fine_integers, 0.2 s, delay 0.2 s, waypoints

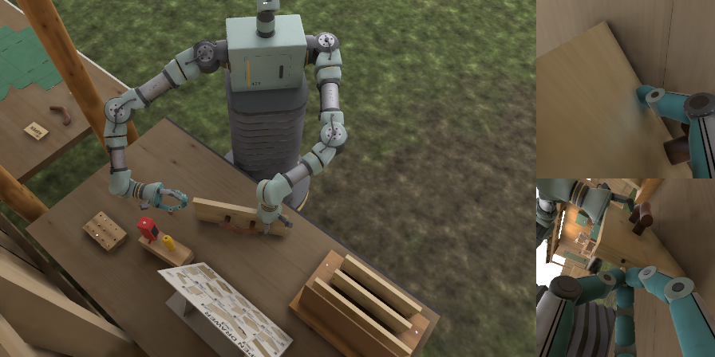R 461 -349 877, 31 95 -9, -2 -9 -100, 1, tips 0 -9 145, 7 4 146, -8 4 146. L 555 -42 821, 1 -1 -100, 96 -30 1, 11, tips 0 19 145, 4 -9 140, -5 -9 141. Base. Camera 1151 -135 2141, -51 7 -86, 11 99 2
46055,-34912,87750,-16454,2546,-2431,99,0,-874,14530,696,369,14622,-795,393,14573,55515,-4178,82050,25195,18572,22,1072,0,1904,14505,412,-946,13985,-502,-948,14055,0,0,0

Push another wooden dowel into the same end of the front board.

46739,-34183,87550,-16452,2552,-2422,16,0,-230,14194,-325,-159,14011,127,-165,13989,55145,-4072,80453,25322,18598,71,4227,0,-2386,11114,-2832,1627,9849,2800,1594,9872,1,-2,-5
